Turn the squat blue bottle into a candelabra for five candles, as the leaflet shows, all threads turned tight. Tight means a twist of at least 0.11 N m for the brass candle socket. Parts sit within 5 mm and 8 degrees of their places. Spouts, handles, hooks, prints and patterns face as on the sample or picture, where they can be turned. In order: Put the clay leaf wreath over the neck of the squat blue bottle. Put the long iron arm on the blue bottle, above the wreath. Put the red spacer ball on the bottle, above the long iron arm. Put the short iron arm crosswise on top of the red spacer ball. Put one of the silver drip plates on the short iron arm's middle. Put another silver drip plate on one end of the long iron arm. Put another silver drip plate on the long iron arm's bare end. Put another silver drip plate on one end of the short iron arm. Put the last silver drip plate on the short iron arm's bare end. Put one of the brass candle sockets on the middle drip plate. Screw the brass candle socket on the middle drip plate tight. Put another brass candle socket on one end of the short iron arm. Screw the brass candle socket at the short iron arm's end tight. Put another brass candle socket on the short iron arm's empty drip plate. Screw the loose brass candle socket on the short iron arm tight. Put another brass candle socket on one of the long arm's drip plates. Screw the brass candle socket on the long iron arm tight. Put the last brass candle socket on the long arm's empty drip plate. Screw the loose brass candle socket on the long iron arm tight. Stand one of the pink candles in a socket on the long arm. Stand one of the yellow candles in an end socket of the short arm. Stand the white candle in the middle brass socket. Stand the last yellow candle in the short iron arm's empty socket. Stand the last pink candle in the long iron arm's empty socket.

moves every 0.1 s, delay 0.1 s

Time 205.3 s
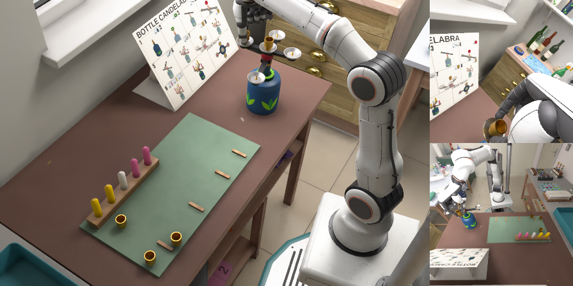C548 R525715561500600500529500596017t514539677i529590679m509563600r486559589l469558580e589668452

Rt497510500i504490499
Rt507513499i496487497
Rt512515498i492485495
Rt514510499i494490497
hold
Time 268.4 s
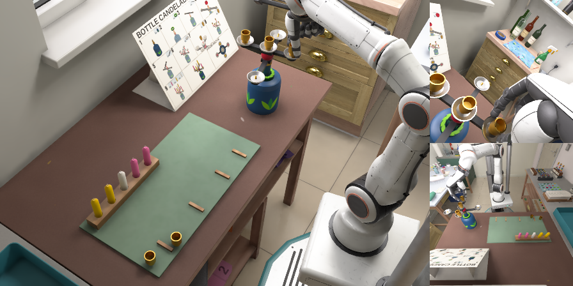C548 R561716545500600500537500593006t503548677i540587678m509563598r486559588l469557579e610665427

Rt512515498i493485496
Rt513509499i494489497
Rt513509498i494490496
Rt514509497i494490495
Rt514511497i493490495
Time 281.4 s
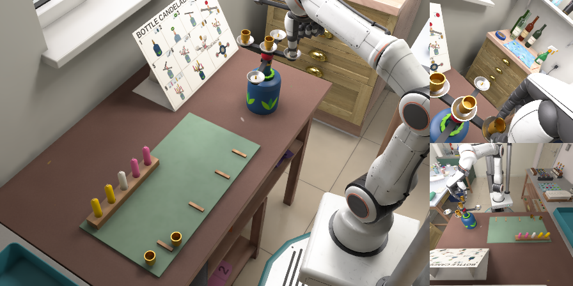C548 R561716545500600500537500593013t519543677i522590678m509563598r486559588l469557579e611665427

Rt491500499i509501500
Rt484505500i515495500
Rt483509500i515492500
Rt491510500i509491500
Rt501512499i500490498
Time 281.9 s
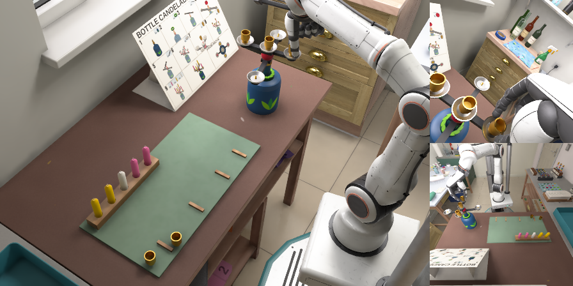C548 R561716545500600500537500593010t505545677i537589678m509563598r486559588l469557579e610665427

Rt510514498i494486496
Rt512514497i493485495
Rt514509499i495490497
Ri495490497
Rt515509498i494490496
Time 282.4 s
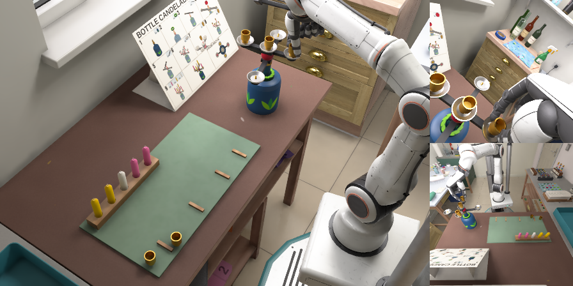C548 R561716545500600500537500593000t505553676i537581677m509563598r486559588l469557579e610665427

Rt516510497i493490495
Rt517511496i492490495
Rt517512496i492489495
Rt518513496i493488495
Rt518515496i495487496
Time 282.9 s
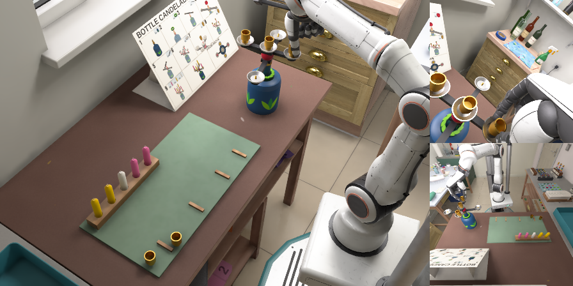C548 R561716545500600500537500593005t508548676i529585677m509563598r486559588l469557579e611665427

Rt518516496
Rt512513497i499490497
Rt507502499i499499499
Rt507495500i499507500
Rt507495500
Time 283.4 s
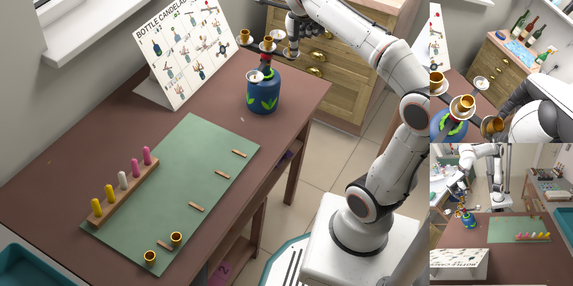C548 R562716545500600500537500593008t515546676i523587677m509563598r486559588l469557579e611665427

hold
hold
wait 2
Rm500500503r500499502l500500501
Rt500499500i499500500m499500503r500498505l500500502
Rm499500503l500500502
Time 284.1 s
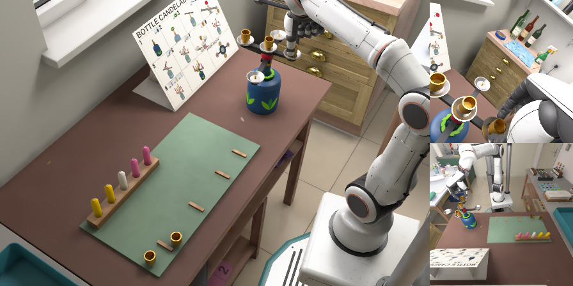C548 R561716545500600500537500593017t522541676i522593678m509563599r486558588l469557579e610665427

R500498500t500495500i500503500m499500503r500500503l500500502
R500491500i500503500m500500503r500500502l500500502
R500483498500499500500
R498475495500497500500m500499502l501499501
R492473487500494500500l501499501
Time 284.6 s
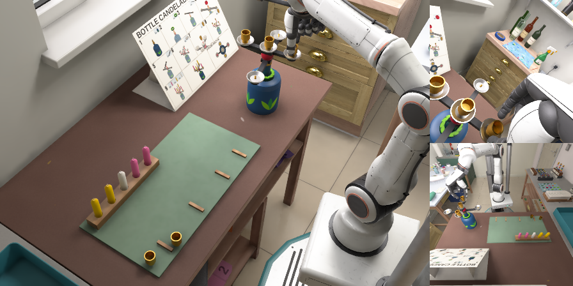C548 R561712544500600500537500593023t521536676i522597678m509563604r486557594l469557583e610665427

R482480472500491500500
R474491460500488500500l500499501
R470501454499487501500
R470509454499487501500
R470514455499487501500l501500501
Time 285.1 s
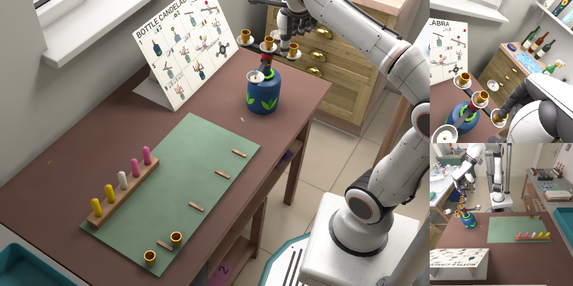C548 R551704529500600501520499598023t521535676i522597678m509562605r486557594l469556584e617666422

R470516455499486501500
R471517456499487501500
R472518456498487501500
R472520457498487500500
R472520458499487501500
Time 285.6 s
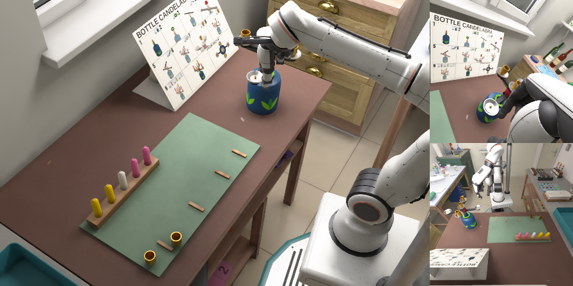C548 R534713504500600501495499600023t521535676i522597678m509562605r486557594l470556585e629669421

R471522457499487501500
R472522457498487501500
R472523457498487501500
R473523458498487501500
R472523458498486501500
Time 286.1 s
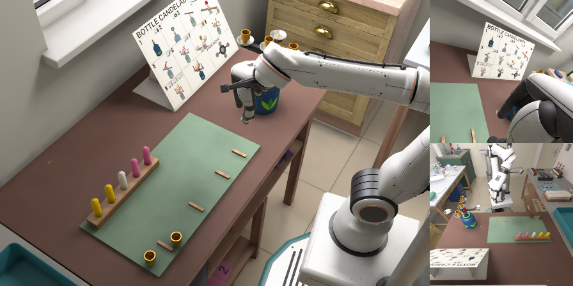C548 R519724482500600501472499596023t522535676i522597678m509562605r486557594l470556585e633669428

R472524458498487501500
R472524458499487501500
R473525458499487501500
R473525458498487501500
R473526458498487501500
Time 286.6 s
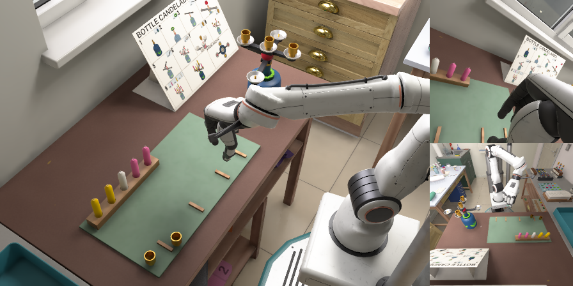C548 R503737459500600502449499586023t522535676i522597678m509562605r486557594l470556585e627667435

R473526459498487501500
R473526459498486501500
R473525460499487501500
R473526459499487501500
R474527461498487502500
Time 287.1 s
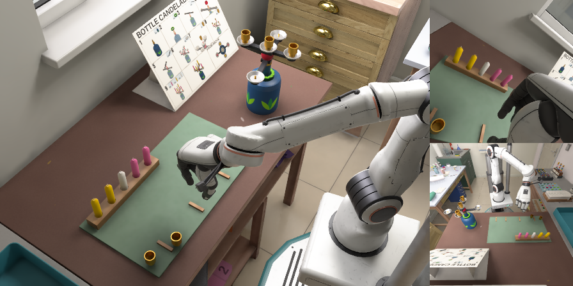C548 R488750436501600501430500571023t522535676i522597678m509562605r486557594l470556585e614665436

R477525465498488502500
R481521470498490501500
R485517477498493501500
R490513486499495501500
R495508492499496501500
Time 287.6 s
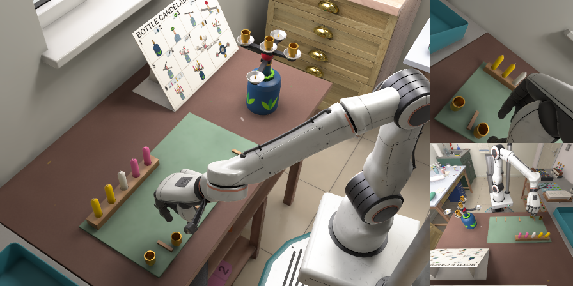C548 R476763419501600501417500556023t522535676i522597678m509562605r486557594l470556585e600665432

R498503497
R500501500499500501500
hold
hold
hold
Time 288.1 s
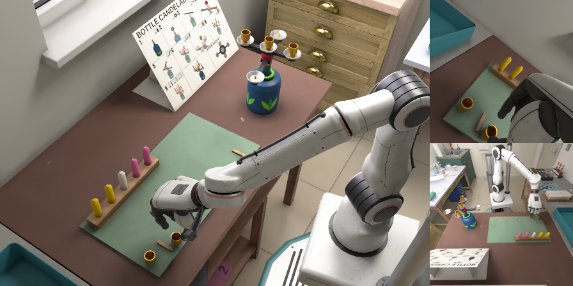C548 R475765416500600500415500553023t522535676i522597678m509562605r486557594l470556585e598665432

hold
R501499501
hold
R501499501
R501499501
hold
R501500501
R502505501
R502513500
R502517500
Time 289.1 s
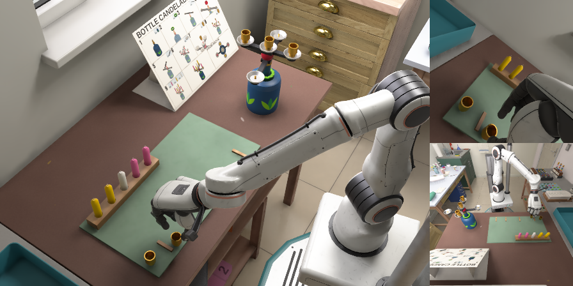C548 R475767416500600500415500553023t522535676i522597678m509562605r486557594l470556585e598665432

R501517500
R501513500
R501509501
R501504501
hold
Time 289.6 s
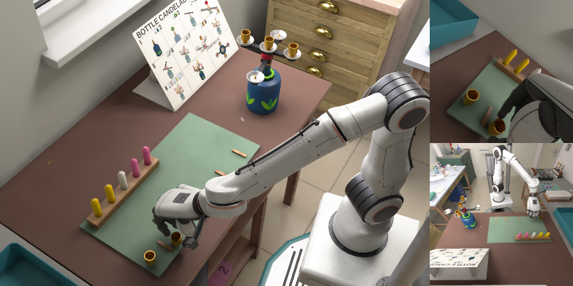C548 R475774416500600500415500553023t522535676i522597678m509562605r486557594l470556585e595665431

hold
hold
Rt500504500i500496500
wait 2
Rt499503500i499496500
hold
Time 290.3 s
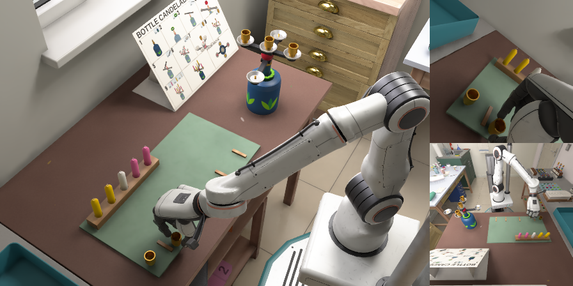C548 R475774416500600500415500553018t522539676i522594678m509562605r486557594l470556585e595665431

Rt500503500i500496500
Rt500503500i500495500
Rt500503500i500495500
Rt500499500i500499499
Rt501506499i501494498m500500498r500501498l500500498
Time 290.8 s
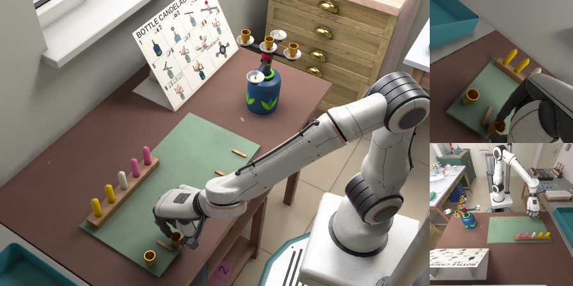C548 R475774416500600500415500553012t521542676i522589678m509562605r486557594l470556585e595665431

Rt502512497i502489497m500500495r500500496l500500496
Rt502515496i502487496r500500496l501500496
Rt501514496m500500495r500500496l501501496
Rt501514496i502487496m500500496r500500496l501501496
Rm500500496r500500496
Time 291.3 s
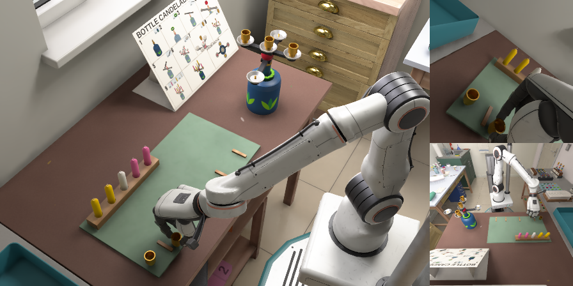C548 R475774416500600500415500553010t522543676i522587678m509562601r486557590l470556581e595665431

Rm500500496r500501496l500501497
Rm500500496r499501496l500501497
R500494501m500500496r499501496l500501497
R500486501m500500496r499501496l500501497
R501476501
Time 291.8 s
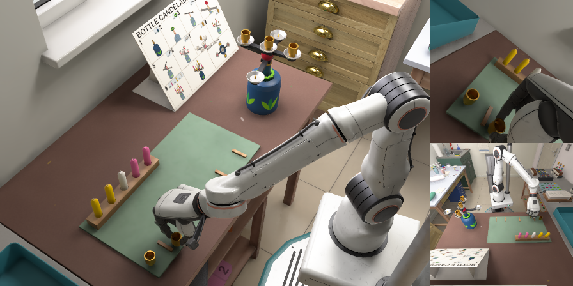C548 R475774416500600500415500553010t521544676i523587678m509562593r486557583l470558575e595665431

R501468502m500501497r500502498l500501498
R502460508
R503453515
R504452524500499500500m500501499r499502499
R505455532
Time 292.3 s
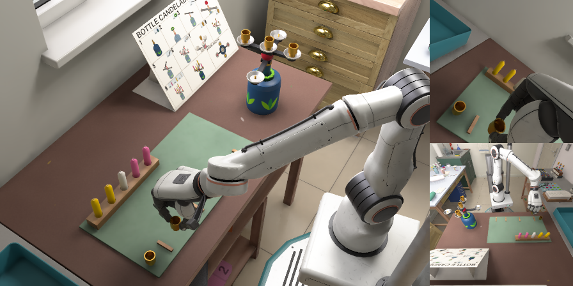C548 R476755420499600500415500553011t521544676i523587678m509563589r486559580l469559572e603665434

R507460538
R508463542500499499500
R509467544
R509470545
R511472546
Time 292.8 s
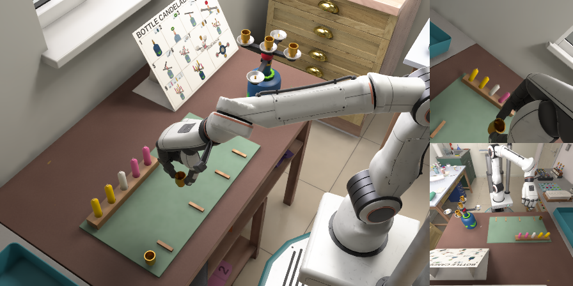C548 R479734440500600499414500551011t521544676i523587678m509564589r485561580l469559572e613665435

R512474547501499500500
R513476549
R514477549
R515479549
R516480550501500500500
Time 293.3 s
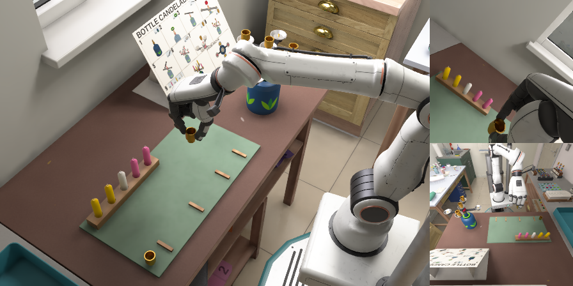C548 R486720466500600499414500550011t521544676i523587678m509564589r485561580l469559572e618665432

R517482549
R518484548501499500500
R520485549
R521486549
R522487549501500500500
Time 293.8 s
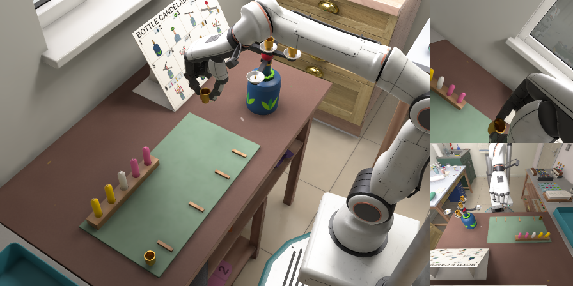C548 R496711492499600499413500549011t521544676i523587678m509564589r485561580l469559572e614665429

R523487549t502514496
R524489548
R525490547501499499500
R527492548
R527493547500500500500
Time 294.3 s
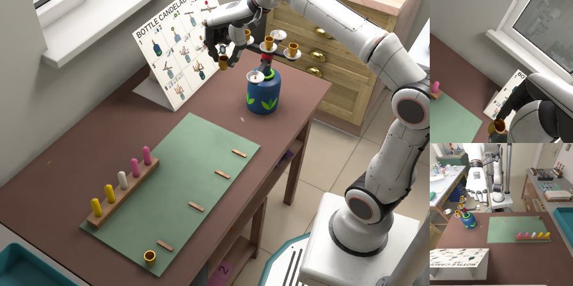C548 R509704519500600500412500548011t522544676i523587678m509564589r485561580l469559572e607665433

R528494546500500500500
R530495546
R530496544
R531498544501499500500
R533500544
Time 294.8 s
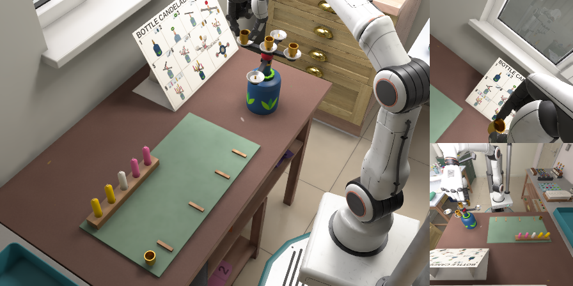C548 R525701544499600499412500548011t522544676i523587678m509564589r485561580l469559572e600665445

R534502544
R534505542
R534509541
R532513537501499499500
R530518533
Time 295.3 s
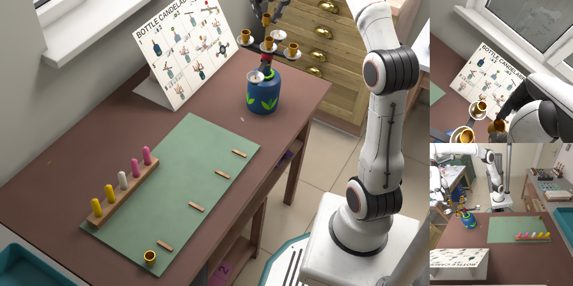C548 R543703568499600499412499547011t522544676i523587678m509564589r485561580l469559572e599669462

R523521525
R516522516
R509519508
R503513502
R500506499
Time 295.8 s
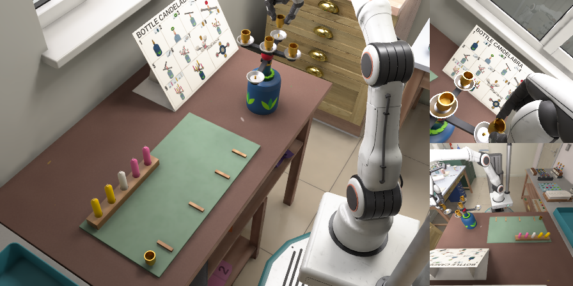C548 R555715581499600499411500546011t522544676i523587678m509564589r485561580l469559572e600672471

hold
R500499499500500500500
hold
hold
R500500498
